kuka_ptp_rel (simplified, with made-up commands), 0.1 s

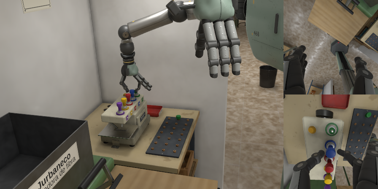R joints 82 58 -104 51 -72 9 -75, 535 -590 235, -2 1 -100, -94 33 2, 33, tips 0 -26 145, 23 100 132, 0 25 147, -23 100 131. L joints -17 140 38 112 -78 47 -128, 442 300 624, 0 0 -100, 0 -100 0, 126, tips 0 76 145, 23 -74 147, 0 -74 147, -23 -74 147. Torso joints 923. Base. Camera 678 895 803, -12 -92 -37, -99 16 -7

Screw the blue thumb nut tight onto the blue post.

R: PTP_REL {A1 1.43, A2 -0.30, A3 -3.34, A4 0.64, A5 1.42, A6 1.35, A7 -10.04}
R: GRIP(32.7)
L: PTP_REL {A1 -0.11, A2 -0.13, A3 0.00, A4 0.17, A5 0.13, A6 -0.19, A7 0.17}
SET_torso({t1 1.5})
